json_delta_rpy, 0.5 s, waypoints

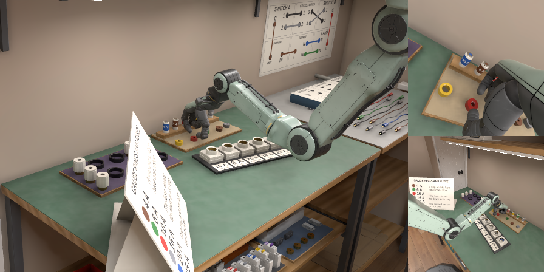R 711 -170 27, 0 0 -100, 92 -39 0, 20, tips 23 29 129, 23 84 130, 8 53 89, -13 49 79. Base. Camera -130 1282 723, 45 -81 -38, -86 -51 8

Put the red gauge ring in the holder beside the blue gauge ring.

{"arm": {"position": {"x": -0.4, "y": 0.0, "z": -16.6}, "rotation": {"roll": 0.0, "pitch": -0.1, "yaw": 0.0}, "thumb": {"thumb_x": 0.0, "thumb_y": 1.0, "thumb_z": 0.0}, "index": {"index_x": 0.0, "index_y": -1.5, "index_z": 0.0}, "middle": {"middle_x": 0.0, "middle_y": 0.0, "middle_z": 0.1}, "ring": {"ring_x": 0.0, "ring_y": 0.0, "ring_z": 0.1}}}
